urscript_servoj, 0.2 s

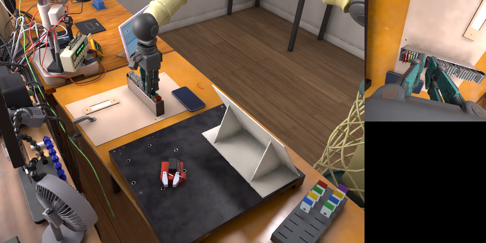R joints 142 76 19 97 -81 -70 15, 630 -663 98, 0 0 -100, -5 -100 0, 12. Torso joints 606. Base. Camera 1157 195 824, -46 -59 -67, -78 62 -1
servoj([2.4841, 1.3316, 0.3397, 1.6984, -1.4163, -1.2224, 0.2683])
rq_move(228)
set_torso([0.606])
set_base([0.000, 0.000, 0.0000])

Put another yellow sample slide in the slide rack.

servoj([2.5020, 1.3341, 0.3380, 1.7026, -1.4168, -1.2380, 0.2704])
